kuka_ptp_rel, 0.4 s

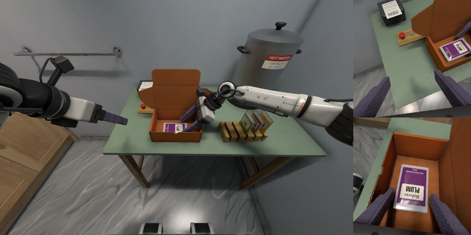R joints 81 34 -93 82 -67 54 -53, 525 -32 41, 1 61 -79, 100 -1 0, 81. L joints 41 51 -19 137 -117 106 39, 441 236 182, 54 -15 -83, -26 -96 0, 100. Torso joints 296. Base. Head 0 46. Camera 151 0 486, 70 0 -72, 0 -100 0

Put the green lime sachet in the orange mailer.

R: PTP_REL {A1 5.87, A2 4.68, A3 1.61, A4 4.12, A5 1.05, A6 6.46, A7 2.90}
L: PTP_REL {A1 -0.07, A2 0.04, A3 0.06, A4 -0.02, A5 0.02, A6 -0.06, A7 -0.05}
